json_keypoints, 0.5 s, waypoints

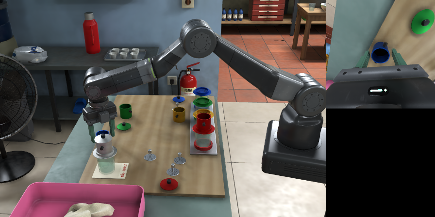R 736 225 51, 0 0 -100, -64 -77 0, 65. Base. Camera 151 1195 748, 30 -83 -47, -95 -33 -2
{"arm": {"points": [736.1, 224.9, 170.8, 762.8, 257.3, 50.7, 708.8, 192.1, 50.9]}, "base": [0.0, 0.0, 0.000]}

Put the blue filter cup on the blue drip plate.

{"arm": {"points": [735.1, 223.6, 184.4, 754.1, 246.6, 64.5, 716.5, 201.3, 64.3]}, "base": [-0.1, 0.1, 0.000]}
